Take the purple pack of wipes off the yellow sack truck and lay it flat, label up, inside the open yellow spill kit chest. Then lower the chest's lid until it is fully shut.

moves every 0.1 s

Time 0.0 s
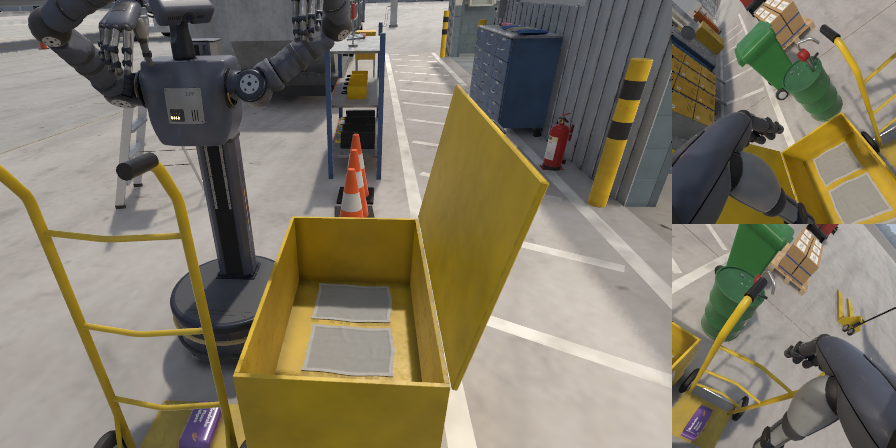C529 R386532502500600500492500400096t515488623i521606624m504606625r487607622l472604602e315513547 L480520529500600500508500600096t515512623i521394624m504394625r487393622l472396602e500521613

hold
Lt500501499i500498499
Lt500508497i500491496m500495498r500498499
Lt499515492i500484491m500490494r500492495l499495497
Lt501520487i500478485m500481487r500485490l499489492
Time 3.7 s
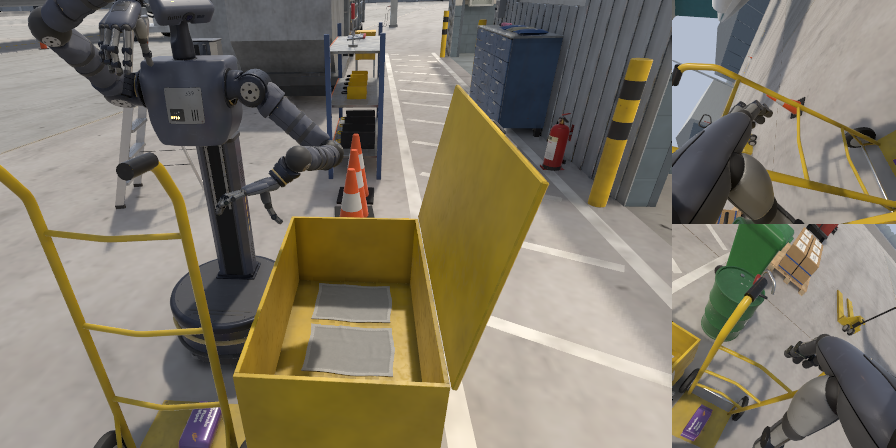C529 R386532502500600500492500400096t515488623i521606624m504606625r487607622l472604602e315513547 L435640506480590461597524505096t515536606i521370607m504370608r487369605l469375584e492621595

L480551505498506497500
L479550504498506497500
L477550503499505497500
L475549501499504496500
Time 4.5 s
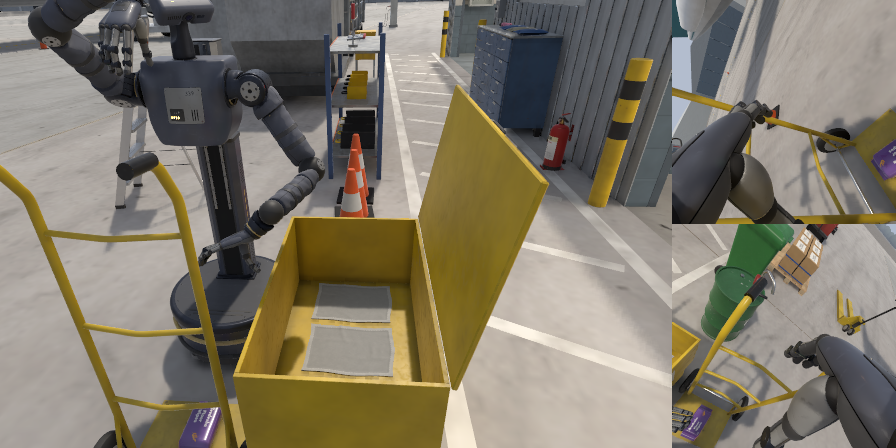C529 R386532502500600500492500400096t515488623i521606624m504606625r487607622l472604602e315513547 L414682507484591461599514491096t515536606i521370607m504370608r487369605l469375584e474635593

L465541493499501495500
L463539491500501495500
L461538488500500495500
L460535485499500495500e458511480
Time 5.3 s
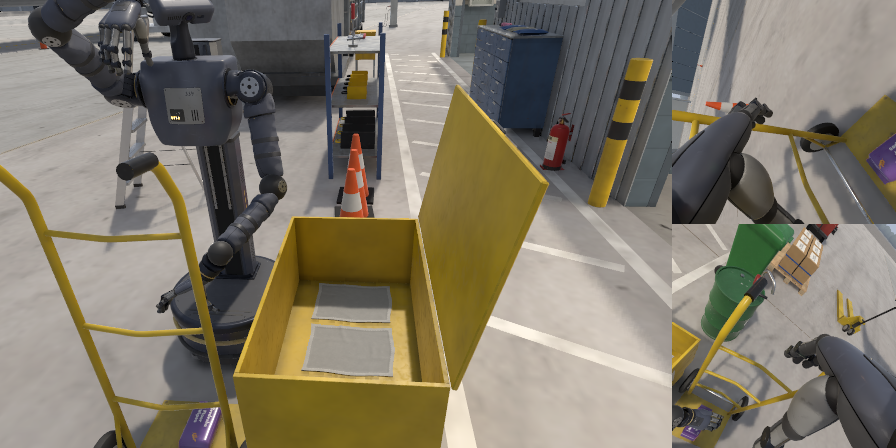C529 R386532502500600500492500400096t515488623i521606624m504606625r487607622l472604602e315513547 L383711496497592461600499490096t515536606i521370607m504370608r487369605l469375584e441642574

L467518483500499496500
L473514486500499497500
L479510489499499498500
L487506493500499498500
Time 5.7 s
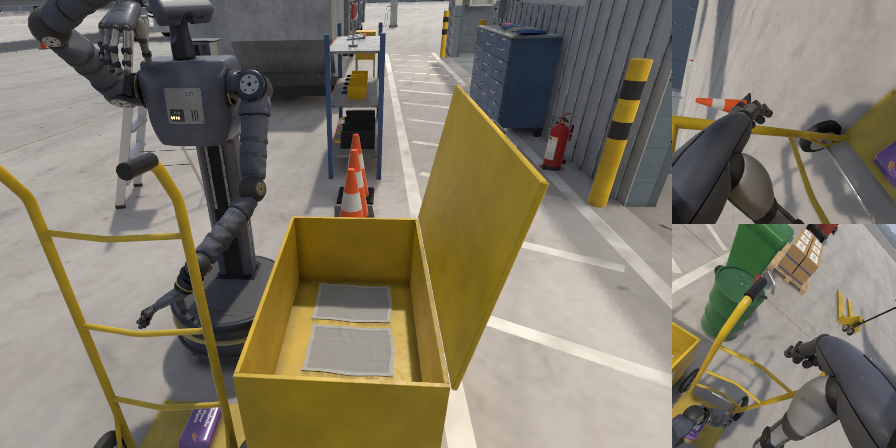C529 R386532502500600500492500400096t515488623i521606624m504606625r487607622l472604602e315513547 L369719488502592461599494492096t515536606i521370607m504370608r487369605l469375584e426638564

L494502497500500499500
hold
hold
L501500500
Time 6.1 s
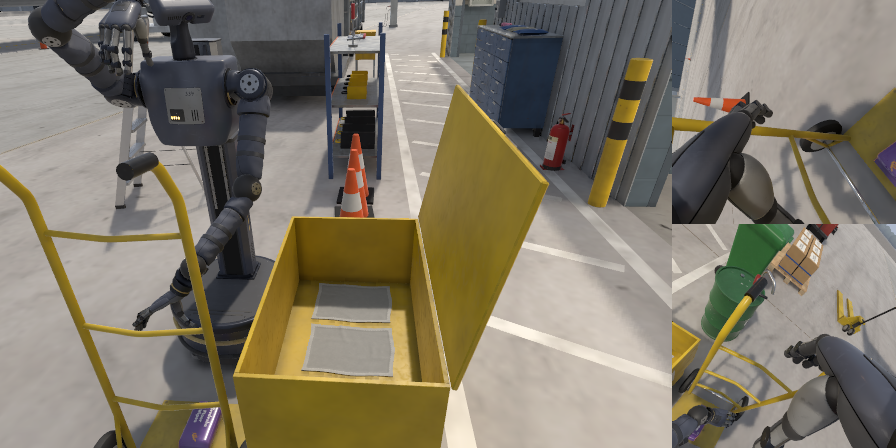C529 R386532502500600500492500400096t515488623i521606624m504606625r487607622l472604602e315513547 L368720487503592461599493492096t515536606i521370607m504370608r487369605l469375584e424637562

R499502500 L501502500
R499505500e500505500 L500505500e500506501
R500508500e501509500 L500508500e500510501
R501511500e501512501 L500512500e500514501
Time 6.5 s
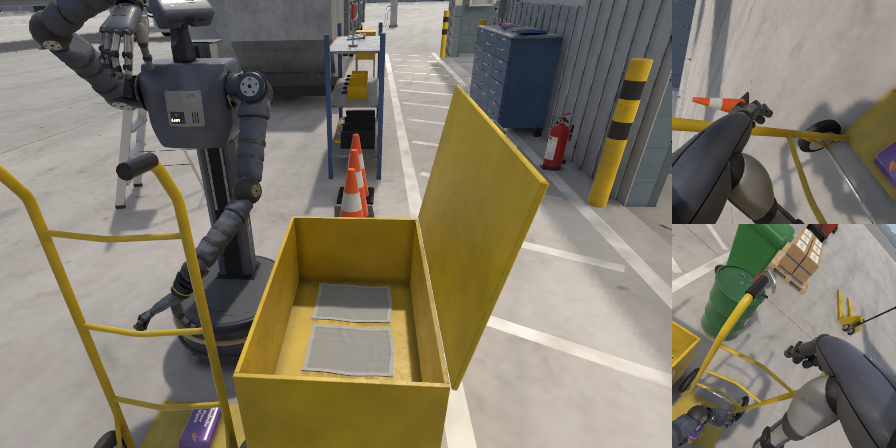C529 R385534502500600500492500400096t515488623i521606624m504606625r487607622l472604602e315516547 L368722487503592461599493492096t515536606i521370607m504370608r487369605l469375584e424639562

R501514500e500515500 L500515500e500515500
R500518500e500518500 L500518500e501519500
R499521500e500521500 L500520500e500521500
R499523500e499522499 L500523500e499521499
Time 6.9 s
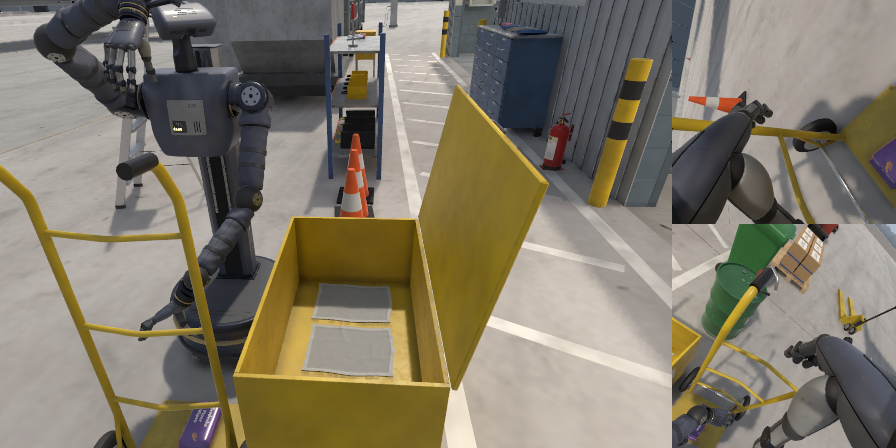C529 R385543502500600500492500400096t515488623i521606624m504606625r487607622l472604602e315523547 L368731487503592461599493492096t515536606i521370607m504370608r487369605l469375584e424647562

R500526501e498523498 L500526500e497519498
R500525501e499522499 L500525500e497519498
R500523500e499521500 L499522500e498520499
R500520500e500521500 L500520500e500521500
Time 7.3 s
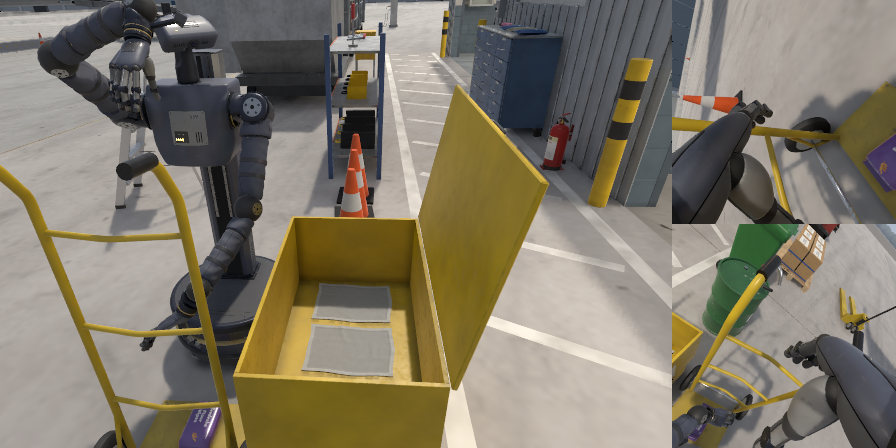C529 R385553502500600500492500400096t515488623i521606624m504606625r487607622l472604602e314533547 L368741487503592461599493492096t515536606i521370607m504370608r487369605l469375584e423655562

R500520500e501521500 L500520500e500521500
R500520500e501521500 L500521500e500521500
R500521500e500521500 L500521500e500521500
R500520501e501520501 L500520500e501521501
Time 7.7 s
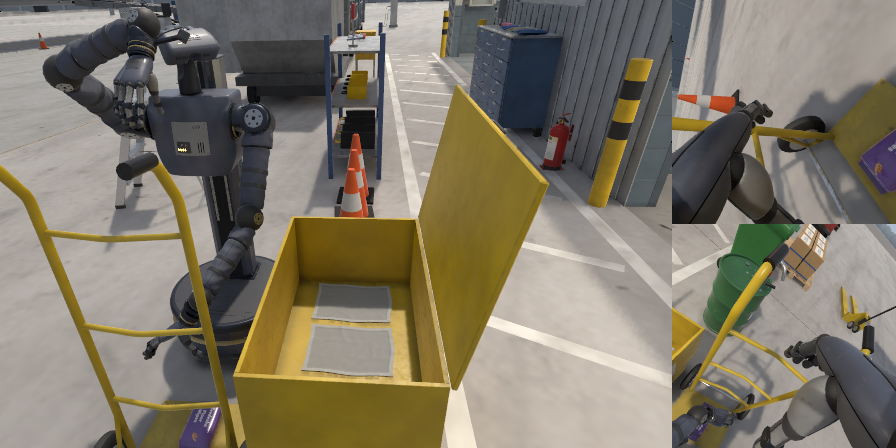C529 R385562502500600500492500400096t515488623i521606624m504606625r487607622l472604602e314542547 L368750487503592461599493492096t515536606i521370607m504370608r487369605l469375584e423664562

R500521501e500521500 L500521501e501521501
R500520500e501521500 L500520501e501521501
R500519500e501520500 L500520500e501521501
R500521500e500521500 L500521499e500521500
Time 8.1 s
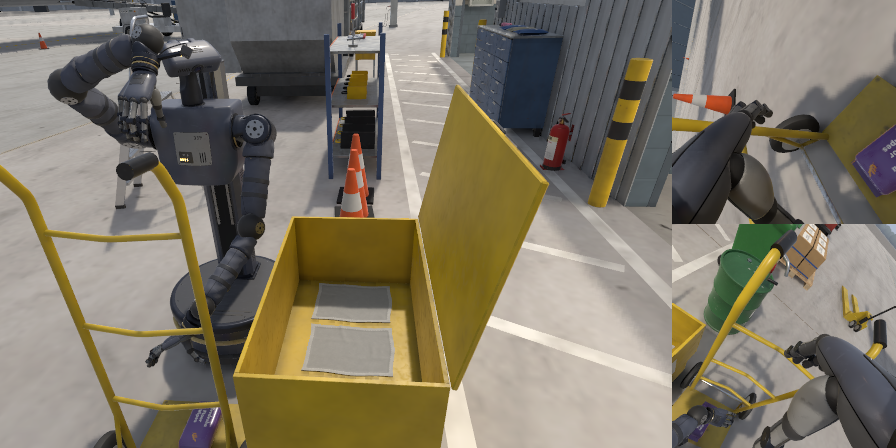C529 R385571502500600500492500400096t515488623i521606624m504606625r487607622l472604602e314551547 L368759487503592461599493492096t515536606i521370607m504370608r487369605l469375584e423673562

R500521500e500521500 L500521500e500522500
R500522500e500521500 L500521500e499521500
R500521500e500521500 L500521500e499520500
R500521500e500521500 L500521500e500520500
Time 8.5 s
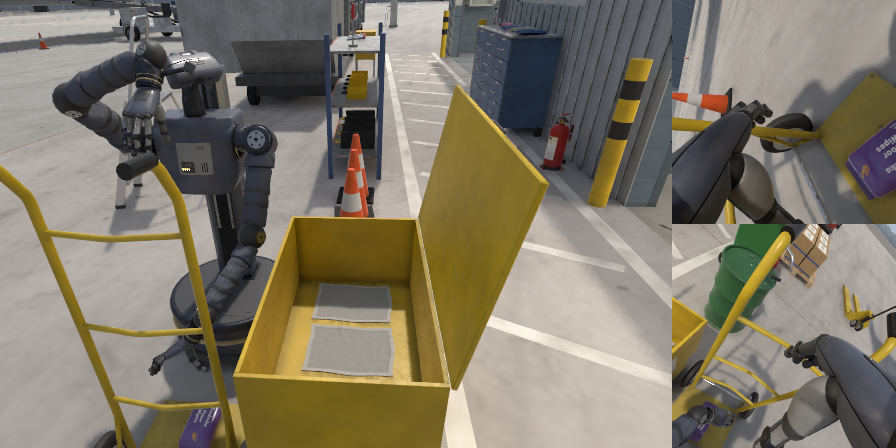C529 R385580502500600500492500400096t515488623i521606624m504606625r487607622l472604602e314560547 L368768487503592461599493492096t515536606i521370607m504370608r487369605l469375584e423682562

R500520500e500521500 L500520500e501521500
R500520500e500520500 L500520500e501521500
R500519501e501520500 L500520500e501521501
R500521501e500521500 L500521500e500521500
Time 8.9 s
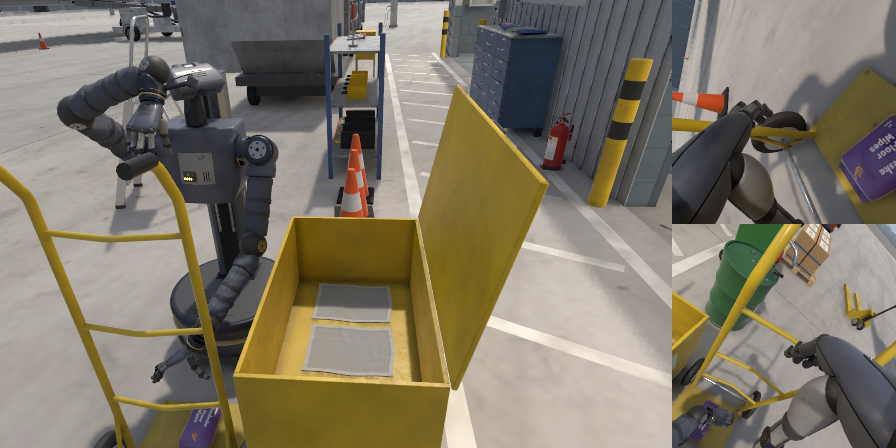C529 R385588502500600500492500400096t515488623i521606624m504606625r487607622l472604602e314568547 L368776487503592461599493492096t515536606i521370607m504370608r487369605l469375584e423691562

R500521500e500521500 L500521500e500521500
R500521500e500521500 L500520500e500521501
R500521500e500521500 L500521500e500521500
R500520500e500521500 L500521500e500521500
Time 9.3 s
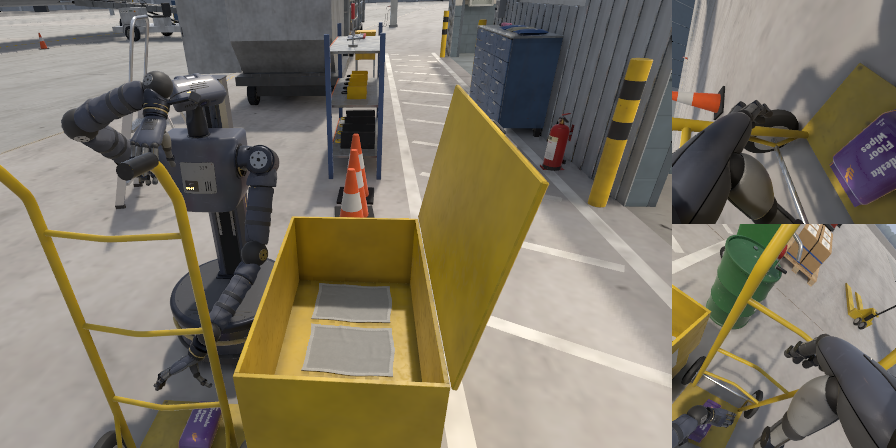C529 R385598502500600500492500400096t515488623i521606624m504606625r487607622l472604602e314578547 L368786487503592461599493492096t515536606i521370607m504370608r487369605l469375584e423700562

R500521500e500521500 L500521500e500521500
R500521500e500521500 L499521500e500521500
R500522500e500521500 L500521501e500522500
R500521500e500521500 L500521500e500521500
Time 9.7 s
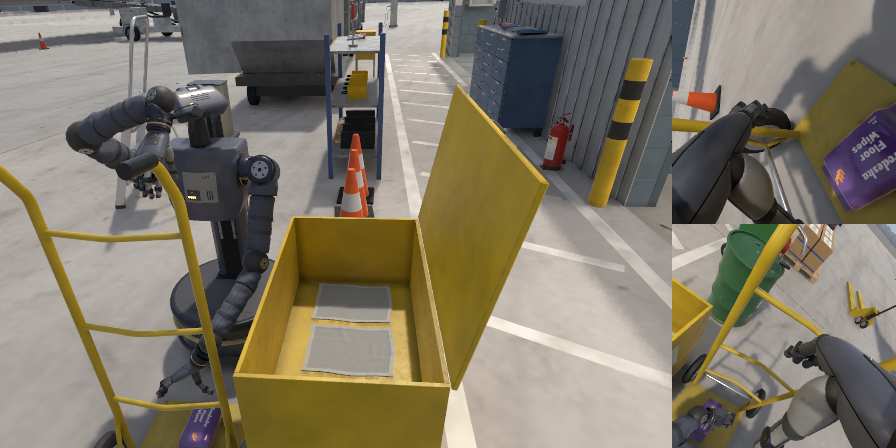C529 R385607502500600500492500400096t515488623i521606624m504606625r487607622l472604602e314587547 L368795487503592461599493492096t515536606i521370607m504370608r487369605l469375584e423709562

R500520501e500521500 L500521500e500521500
R500520500e500521500 L500521500e500521500
R500520500e501521500 L500519500e501521501
R500521500e500521500 L500521500e500521500
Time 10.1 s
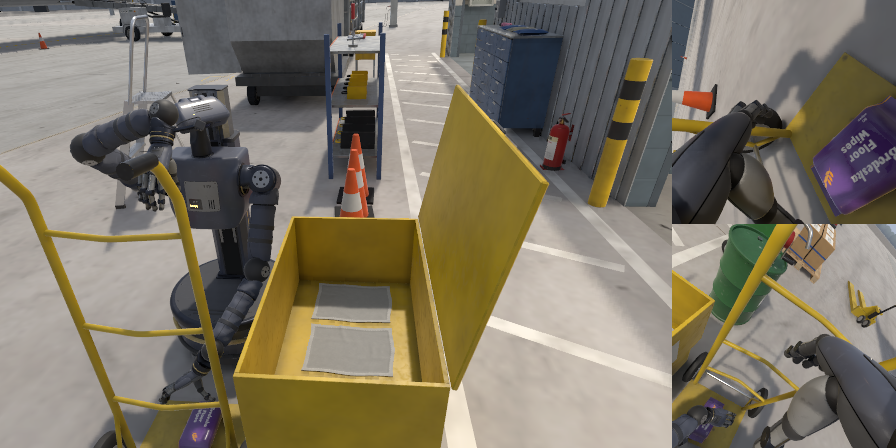C529 R385616502500600500492500400096t515488623i521606624m504606625r487607622l472604602e314596547 L368804487503592461599493492096t515536606i521370607m504370608r487369605l469375584e423718562

R500522500e500521500 L500521500e500521500
R500521500e500521500 L500521500e500521500
R500520500e500520500 L500520500e501521501
R500519501e501520500 L500520500e501521501
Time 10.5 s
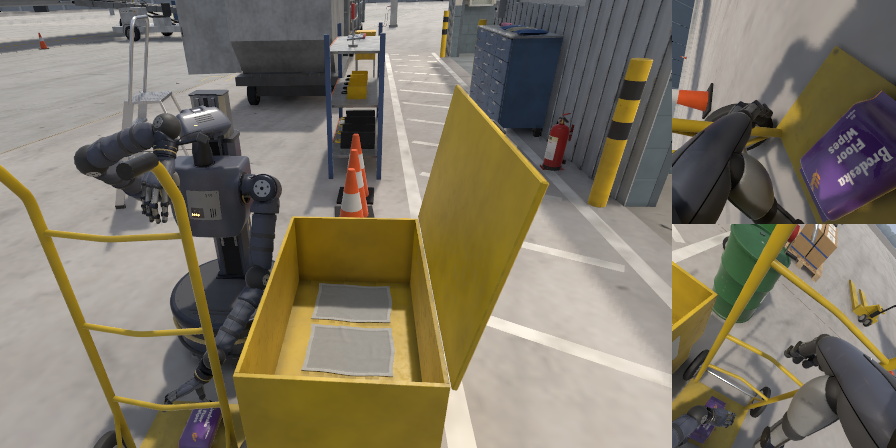C529 R386625502500600500492500400096t515488623i521606624m504606625r487607622l472604602e314605547 L368813487503592461599493492096t515536606i521370607m504370608r487369605l469375584e423727562

R500518500e501520501 L500518500e502522502
R500515500e502519502 L500515500e504523503
R500512500e502514501 L500512500e503518502
R500508500e500509500 L500508500e501510501
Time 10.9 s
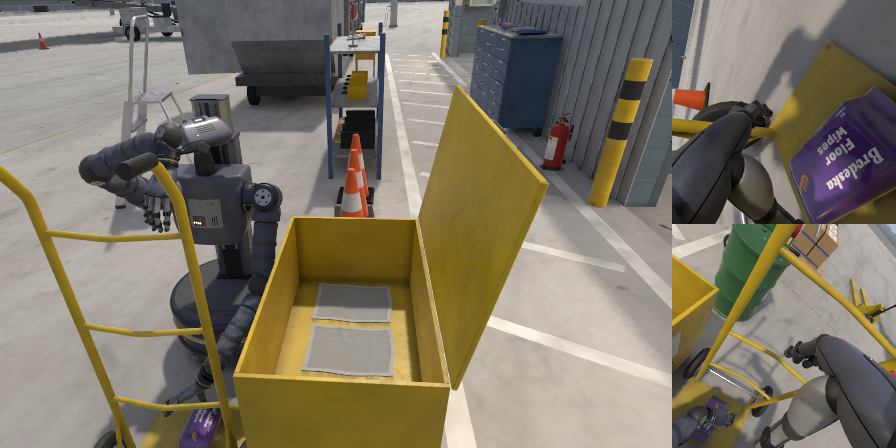C529 R386631502500600500492500400096t515488623i521606624m504606625r487607622l472604602e315612547 L368819487503592461599493492096t515536606i521370607m504370608r487369605l469375584e424736563

R500505500e500505500 L501505500e500504500
hold
hold
hold
R500502501 L500501500
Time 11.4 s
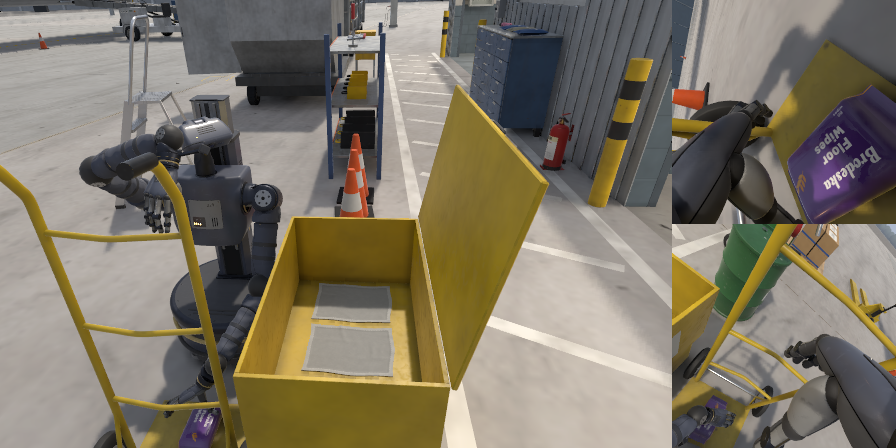C529 R386632502500600500492500400096t515488623i521606624m504606625r487607622l472604602e315613547 L368820487503592461599493492096t515536606i521370607m504370608r487369605l469375584e424737563

R500507500e499507500 L499506500e499506500
R500514500e500515500 L499514500e500515500
R500520500e500521500 L500521500e500521500
R500520500e500521500 L501521499e501521500
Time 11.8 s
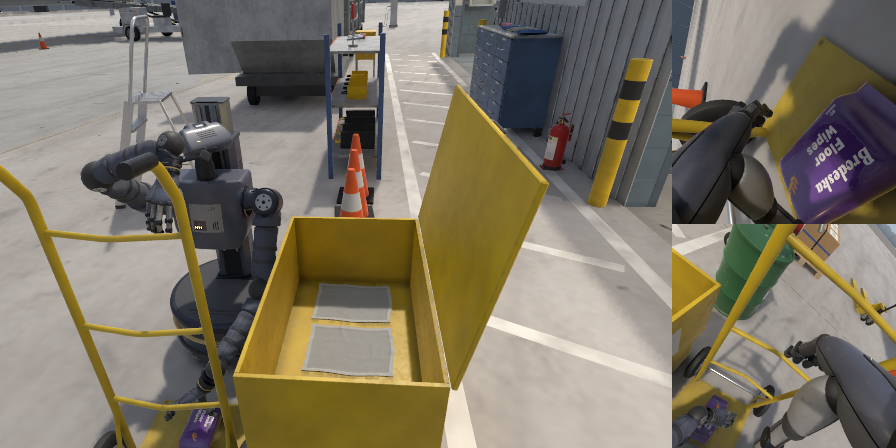C529 R386637502500600500492500400096t515488623i521606624m504606625r487607622l472604602e315619547 L368825487503592461599493492096t515536606i521370607m504370608r487369605l469375584e424742563

R500515500e500516500 L500515500e501517500
R500507500 L500507500e500508500
hold
hold
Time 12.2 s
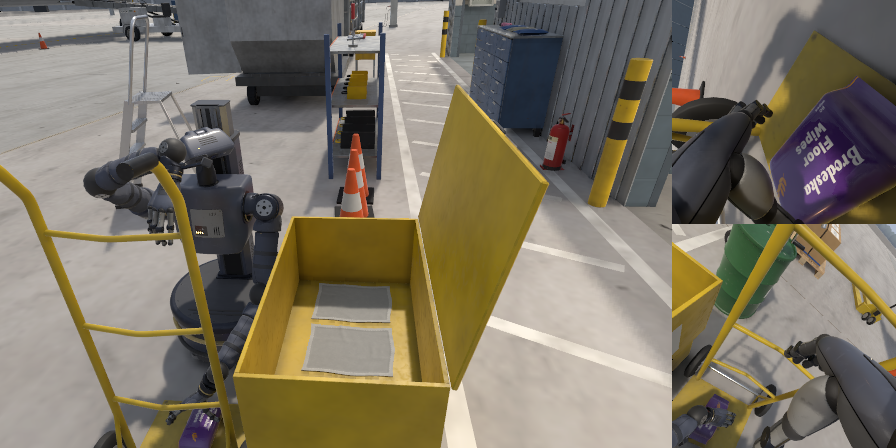C529 R386641502500600500492500400096t515488623i521606624m504606625r487607622l472604602e315623547 L368829487503592461599493492096t515536606i521370607m504370608r487369605l469375584e424747563

hold
hold
L503505504t500496504i500504504m500504504r500504504l501503503
L506511509t500495505i500505505m500505504r500505504l501503504
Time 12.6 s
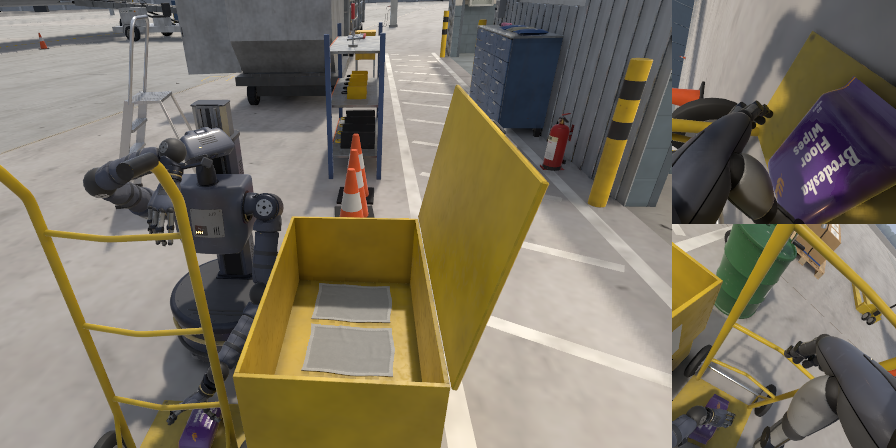C529 R386641502500600500492500400096t515488623i521606624m504606625r487607622l472604602e315623547 L369830488503592461599493492096t515534608i521372609m504372610r487371606l470377586e424747563

L507515510i500505504m500505504r500505504
L505516509t500497503i500506505m500505504r500505504l501502502
L503515507t500498502i500506504m500505504r500505504l501504504
L502514505500499500500t500497502i500505504m500505504r500505504l501504504
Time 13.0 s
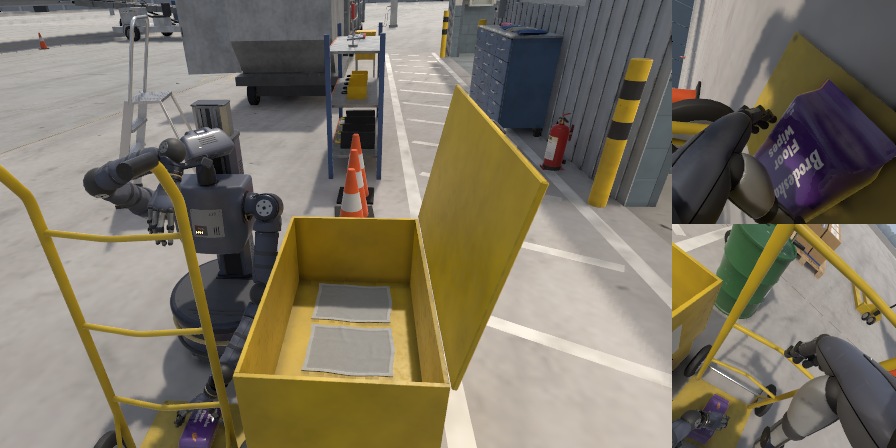C529 R386641502500600500492500400096t515488623i521606624m504606625r487607622l472604602e315623547 L371837492503592461599493492096t515530612i521379614m504378615r487378612l471381590e424748564

L501511503t500497502i500505504m500505504r500505504l501502502
L500509503t500497502i500504504m500505504r500505504l501503503
L500505502t500497502i500506504m500505504r500505503l500503503
Lt500497501i500508504m500505503r500506503l500503503
